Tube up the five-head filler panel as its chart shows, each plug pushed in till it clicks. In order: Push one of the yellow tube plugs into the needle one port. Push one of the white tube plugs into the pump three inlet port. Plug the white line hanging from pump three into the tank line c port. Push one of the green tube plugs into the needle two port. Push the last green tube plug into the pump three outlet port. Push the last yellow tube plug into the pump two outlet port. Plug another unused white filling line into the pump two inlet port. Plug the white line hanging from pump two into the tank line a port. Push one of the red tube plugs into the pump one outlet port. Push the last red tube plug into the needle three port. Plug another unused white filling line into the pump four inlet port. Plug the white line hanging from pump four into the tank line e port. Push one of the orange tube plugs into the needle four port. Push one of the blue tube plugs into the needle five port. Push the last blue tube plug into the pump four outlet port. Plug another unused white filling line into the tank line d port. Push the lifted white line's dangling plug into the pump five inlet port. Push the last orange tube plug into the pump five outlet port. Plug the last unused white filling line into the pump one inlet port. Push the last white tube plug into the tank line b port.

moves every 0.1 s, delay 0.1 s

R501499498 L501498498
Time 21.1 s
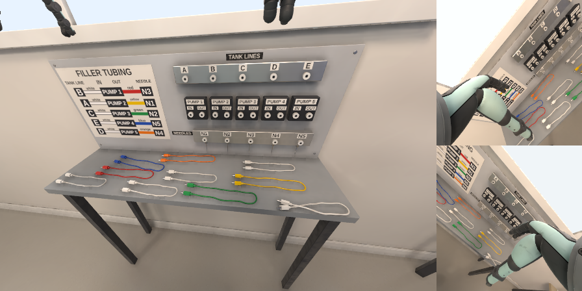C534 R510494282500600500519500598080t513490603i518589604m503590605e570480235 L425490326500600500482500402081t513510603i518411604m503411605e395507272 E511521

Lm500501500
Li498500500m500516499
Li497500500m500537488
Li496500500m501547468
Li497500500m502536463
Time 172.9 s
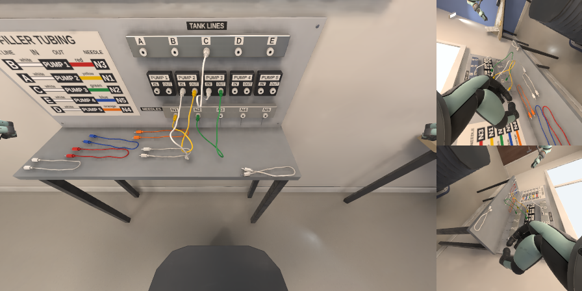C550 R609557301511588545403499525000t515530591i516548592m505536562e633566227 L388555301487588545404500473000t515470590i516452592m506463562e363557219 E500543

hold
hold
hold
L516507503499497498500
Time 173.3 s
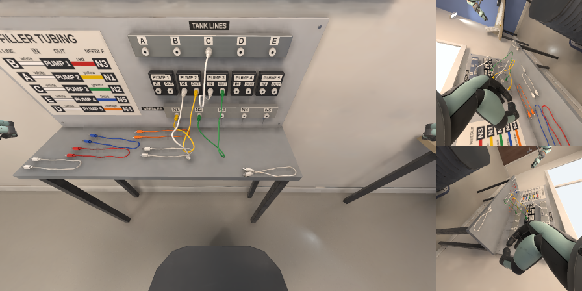C550 R610556301511588545403500525000t515530591i516548592m505536562e634566227 L389556301488588545404500473000t515470590i516452592m506463562e364557219 E500543

L531517508497494496500
L540523511495492493500
L546527513494489489500
L550528514494487487500
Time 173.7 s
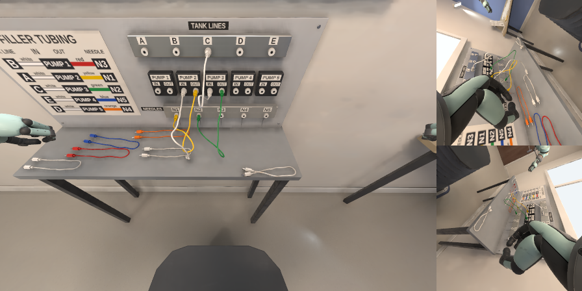C550 R610556301511588545403500525000t515530591i516548592m505536562e634566227 L405566306492593537408507461000t515470590i516452592m506463562e364557222 E500543

L551529514494486485500
L551529514495485484500
L550529514496485483500
L545527513497487484500
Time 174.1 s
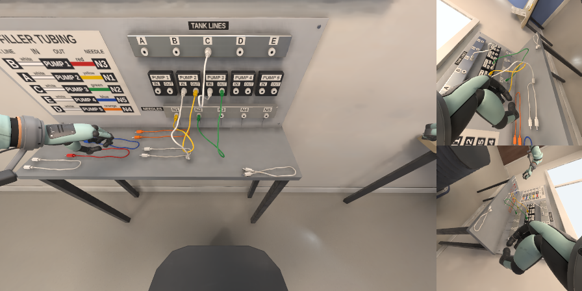C550 R610556301511588545403500525000t515530591i516548592m505536562e634566227 L428580313505596528423522440000t515470590i516452592m506463562e364548230 E500543

L536524511498489486500e502487525
Re500500501 L532524513499490486500e501537528
L536530519500490484500e505580533
L536536526501489484500e518594532
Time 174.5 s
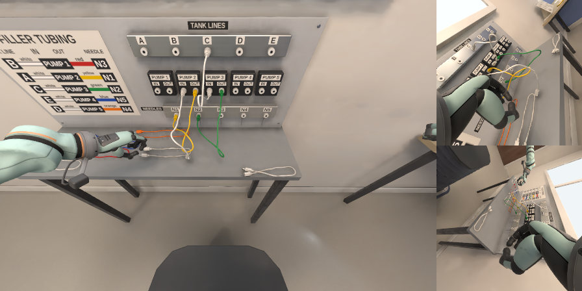C550 R610556301511588545403499525000t515530591i516548592m505536562e634566227 L444592320521594527439534428000t515470590i516452592m506463562e365560243 E500543

L526540533502489485500
L518541535502491487500
L518542529502493490500
L520537520502494494500t500504500i499496500
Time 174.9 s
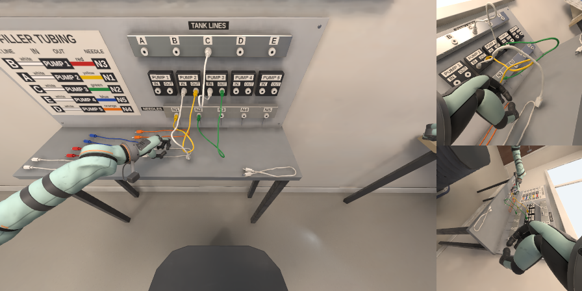C550 R610556301511588545403500525000t515530591i516548592m505536562e634566227 L454610334535588532457546422000t515470590i516452592m506463562e378591250 E500543

L520529511t500509502i499491500
L519520504501499499500i499492500
L513511500t499505500
L506504499
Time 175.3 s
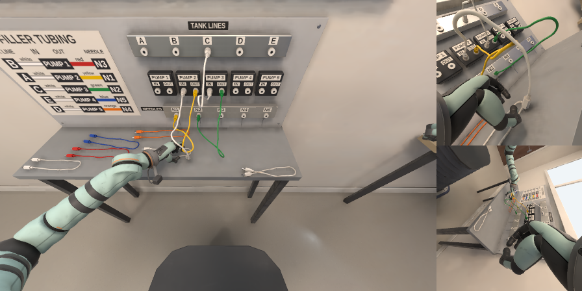C550 R610556301511588545403499525000t515530591i516548592m505536562e634566227 L462620337536587534460548422012t515478592i515444592m506463562e387602251 E500543

Lt500500499
L500499499
hold
L499499499
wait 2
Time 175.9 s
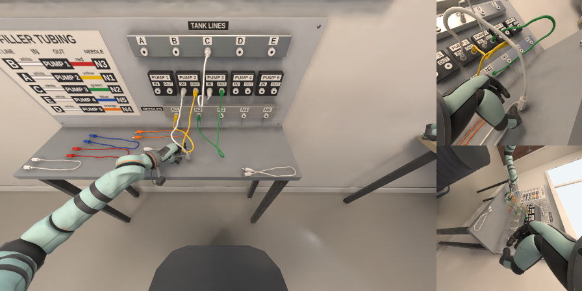C550 R610556301511588545403499525000t515530591i516548592m505536562e634566227 L463621337536587534460548422012t514478591i515443592m506463562e387603251 E500543

L498499499
hold
hold
L503503499
L508508500500500499500
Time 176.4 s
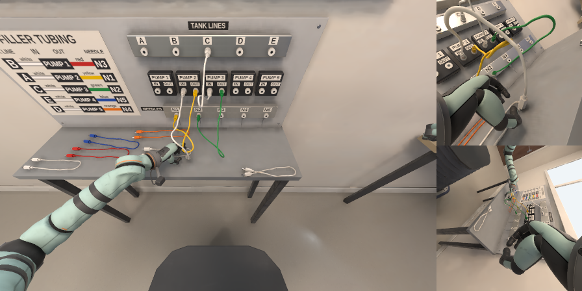C550 R610556301511588545403499525000t515530591i516548592m505536562e634566227 L463621337536587534460548422012t514478591i515443592m506463562e388604251 E500543

L510509500
L510507499
L508504498
L504502498
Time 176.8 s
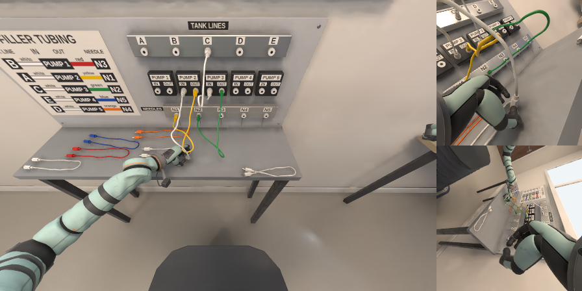C550 R610556301511588545403499525000t515530591i516548592m505536562e634566227 L467625338537586534461548422012t514478591i515443592m506463562e392607251 E500543

L501501499
hold
hold
L500498499t500497500i500503500
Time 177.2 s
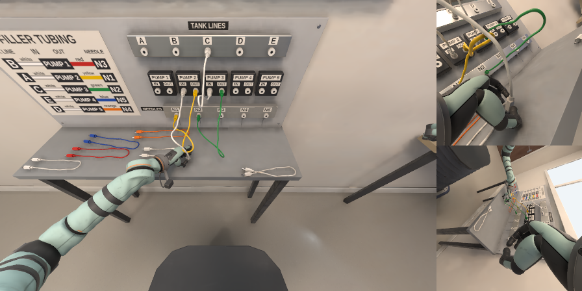C550 R610556301511588545403499525000t515530591i516548592m505536562e634566227 L468626338537586534461548422012t514478591i515443592m506463562e392608251 E500543

Lt500495500i500505500
Li500505500
Li501505500
Li501505500
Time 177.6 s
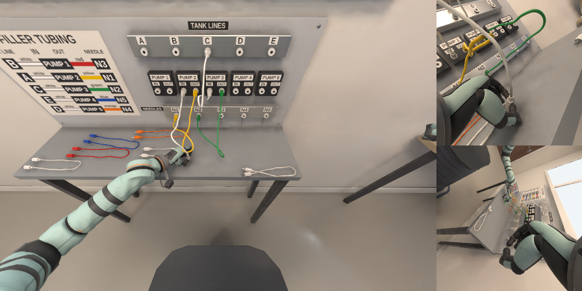C550 R610556301511588545403499525000t515530591i516548592m505536562e634566227 L468626337537586534461548422005t515473591i515448592m506463562e392608251 E500543

Lt500502500i500501500
Lt500498498i500504497m500500499
Lt501492495i501508494m500500497
Lt501488493i502511493
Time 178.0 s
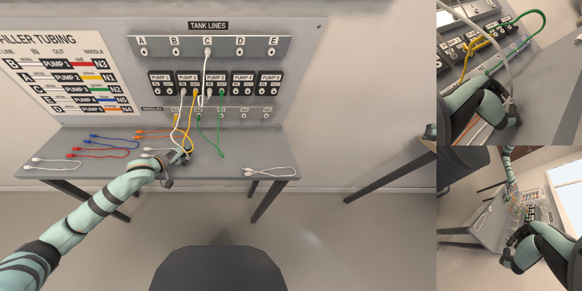C550 R610556301511588545403499525000t515530591i516548592m505536562e634566227 L468626337537586534461548422004t515473590i515451591m506463561e392608251 E500543

Lt501489495m500500497
Lt501488495i502512494m500500497
hold
Lt502488494m500500497
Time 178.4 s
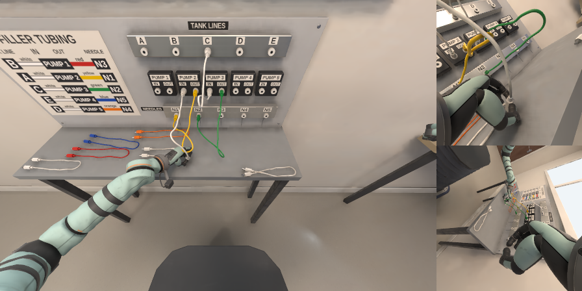C550 R610556301511588545403499525000t515530591i516548592m505536562e634566227 L468626337537586534461548422002t514472590i521452591m506463557e392608251 E500543

Lt502488494i497512493
hold
Lt504489495m500500498
hold
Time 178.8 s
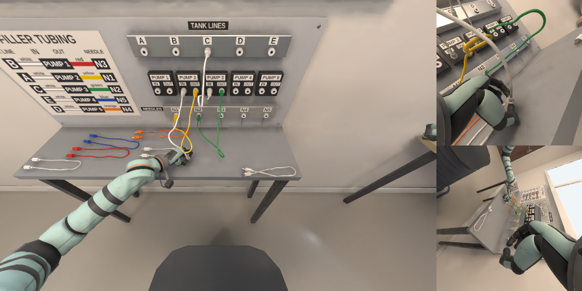C550 R610556301511588545403499525000t515530591i516548592m505536562e634566227 L468626337537586534461548422003t513473590i516451592m506463555e392608251 E500543

hold
Lt503487493m500499498
hold
hold
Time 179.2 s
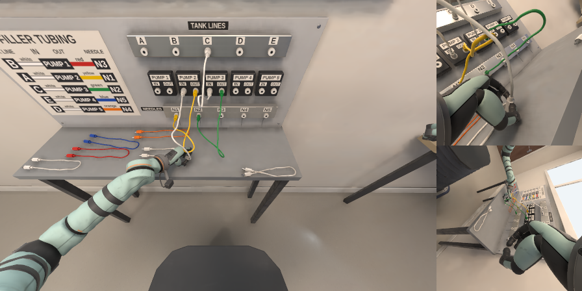C550 R610556301511588545403499525000t515530591i516548592m505536562e634566227 L468626337537586534461548422004t515473590i515451592m506462553e392608251 E500543

hold
hold
hold
hold
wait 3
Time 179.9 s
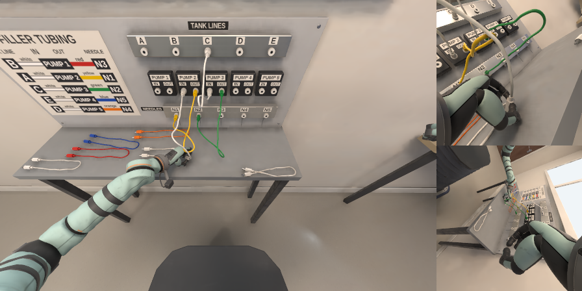C550 R610556301511588545403499525000t515530591i516548592m505536562e634566227 L468626337537586534461548422004t515473590i515451592m506462552e392608251 E500543

hold
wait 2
L491493498
L481487497500501500500
L473480495500503502500
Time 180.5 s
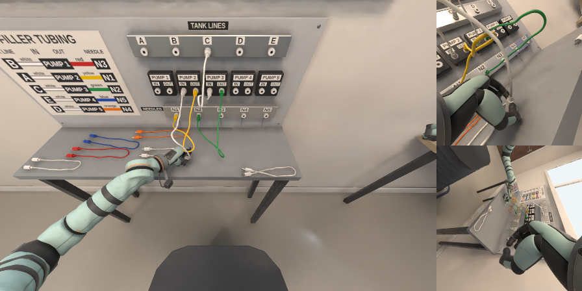C550 R609556301511588545403499525000t515530591i516548592m505536562e633566227 L465624337537587534460548422004t516473590i515451592m506462552e388605250 E500543

L467473495500504504500
L466467495499506506500
L469464495499509508500
L473460495499511509500
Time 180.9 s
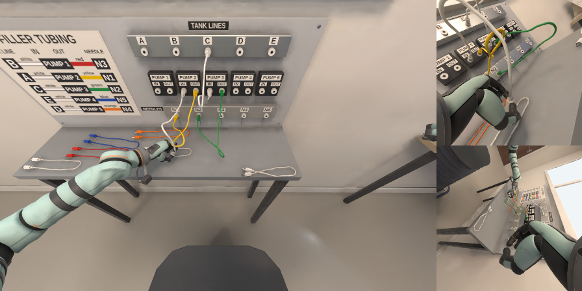C550 R610556301511588545403499525000t515530591i516548592m505536562e634567227 L452612335533589531451544425004t516473590i515452592m506462552e373582252 E500543

L476456495499512510500e481432505
L481454496500513512500
L485453498501514513500
L488452500502515513500t501488495
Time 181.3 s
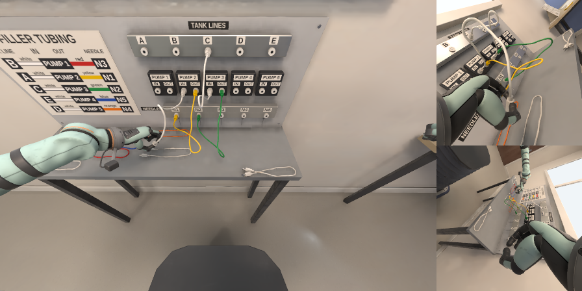C550 R610556301511588545403499525000t515530591i516548592m505536562e634566227 L442594333522594526432534435003t516473590i515452592m506462552e368556253 E500543

L491451503503516512500
L494451506504517512500
L496452508505517513500
L498452510506517512500
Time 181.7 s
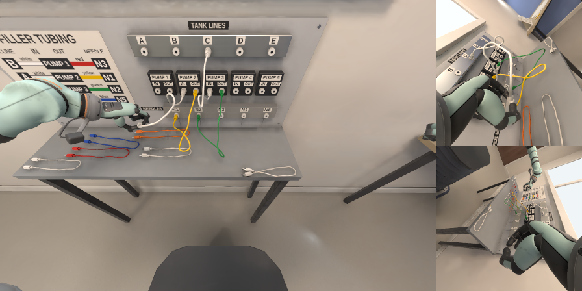C550 R610556301511588545403500525000t515530591i516548592m505536562e634566227 L438573336510596527413522456003t516473590i515452592m506462552e370549260 E500543

L500452512507516511500
L502454515507515510500
L503457519508515509500
L504465527508514508500
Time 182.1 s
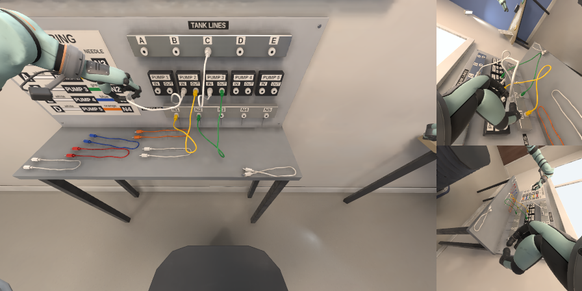C550 R610556301511588545403500525000t515530591i516548592m505536562e634566227 L438553342502594535402510480003t516472590i515452592m506462552e377544273 E500543

L505473535507512507500
L504483540506509506500
L502491541505507504500
L500496535504503502500
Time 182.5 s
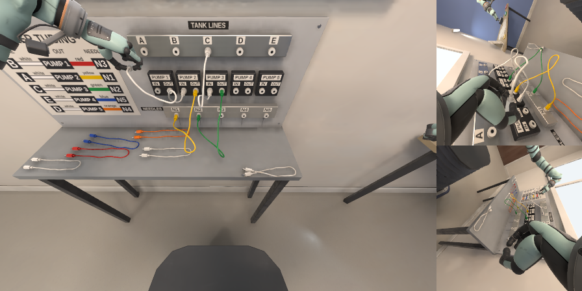C550 R610556301511588545403500525000t515530591i516548592m505536562e634566227 L440543358501590543400501499003t516472590i515452592m506462552e391540288 E500543

L499499527
L499500516
L499500508
hold
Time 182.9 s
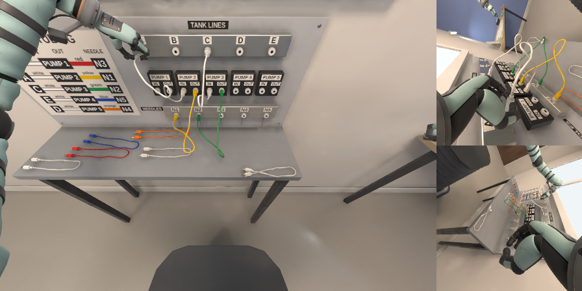C550 R610556301511588545403499525000t515530591i516548592m505536562e634566226 L440543369500589545400500501003t516472590i515452592m506462552e397539293 E500543

Lt500488495i503513491
L499499499500500500500
L499499499
hold
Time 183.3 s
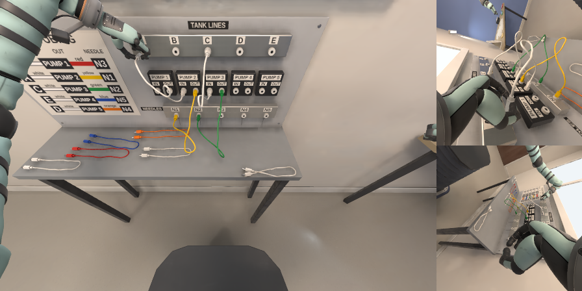C550 R610556301511588545403499525000t515530591i516548592m505536562e634566227 L440543370500589545400500500003t516472590i515452592m506462552e398539293 E500543

hold
L502497501
L505496504
L504497505
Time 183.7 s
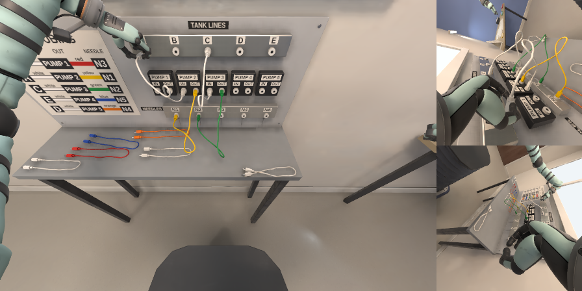C550 R610556301511588545403499525000t515530591i516548592m505536562e634566227 L441542371500589545400500500003t516472590i515452592m506462552e399539294 E500543

L501498504
L499499503
L498499502
L497499501501503500500
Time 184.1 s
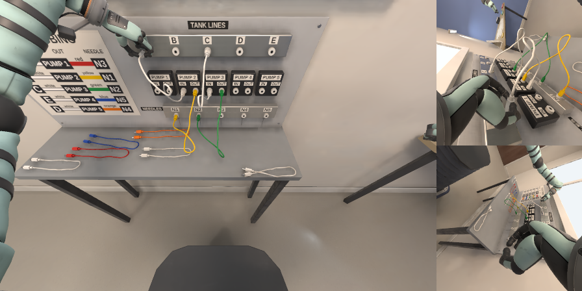C550 R610556301511588545403499525000t515530591i516548592m505536562e634566227 L442542373500589545400500500003t516473590i515452592m506462552e401538296 E500543

L497500501501507500500
L497500501500507500500
L497500501500506500500
L497500502500505500500
